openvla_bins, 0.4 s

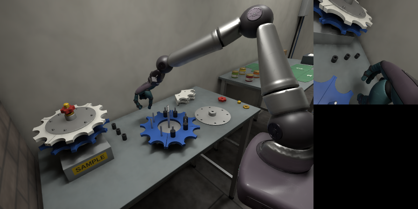R -60 10 832, 9 88 47, -97 -4 26, 31, tips 15 24 124, 23 70 125, 6 70 125, -10 40 66, -21 39 59. Base. Camera 1374, -8 -87 -48

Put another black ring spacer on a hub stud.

59 155 136 128 120 123 83 128 128 128 128 128 128 128 128 128 128 128 128 128 128 128 128 128 128
